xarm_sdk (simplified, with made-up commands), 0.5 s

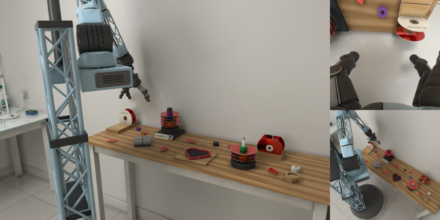R 431 540 1016, 35 24 -91, -53 85 2, 130, tips 0 -78 176, 30 125 157, 0 76 179, -30 124 157. Camera -195 -1181 1403, 42 87 -25, 90 -44 -3
arm.set_servo_cartesian([430.5, 540.2, 1016.4, 178.9, 24.9, -148.6])
arm.set_gripper_position(726)
arm.move_thumb(0.0, -78.0, 175.5)
arm.move_index(30.3, 124.8, 156.8)
arm.move_middle(0.0, 75.5, 178.6)
arm.move_ring(-30.3, 124.4, 157.1)

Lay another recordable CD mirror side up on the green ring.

arm.set_servo_cartesian([389.4, 629.6, 971.8, 178.6, 25.1, -148.8])
arm.set_gripper_position(734)
arm.move_thumb(0.0, -78.7, 175.4)
arm.move_index(30.3, 124.5, 156.6)
arm.move_middle(0.0, 75.6, 178.5)
arm.move_ring(-30.3, 124.7, 157.2)
